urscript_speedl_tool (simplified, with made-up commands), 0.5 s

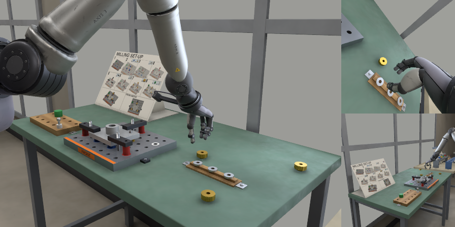R 79 323 863, -1 100 0, 71 0 71, 34, tips 12 16 104, 20 63 106, 5 63 105, -8 34 56. Base. Camera 421, 0 28 96, 100 0 0

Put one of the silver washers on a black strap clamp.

speedl(in_tool([-0.002, 0.000, 0.068, 0.00, 0.00, 0.00]), a=5)
rq_move(144)
set_thumb([0.000, 0.000, 0.000])
set_index([0.000, 0.000, 0.000])
set_middle([0.000, 0.000, 0.000])
set_ring([0.000, 0.000, 0.000])
set_base([0.000, 0.000, 0.000])
